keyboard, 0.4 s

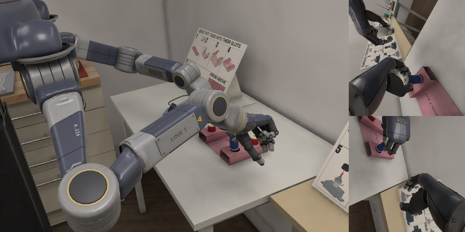R 179 478 677, 43 88 -18, 52 -8 85, 39, tips 15 20 124, 23 74 126, 6 74 125, -10 41 65, -21 39 60. L 132 540 877, 45 87 21, -42 0 91, 22, tips 15 -28 124, 24 -64 125, 7 -65 125, -10 -43 56, -22 -42 51. Base. Camera 1391, -4 46 89, 100 10 0

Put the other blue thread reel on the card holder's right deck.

R> x1 L> d1 f24 w1 x15
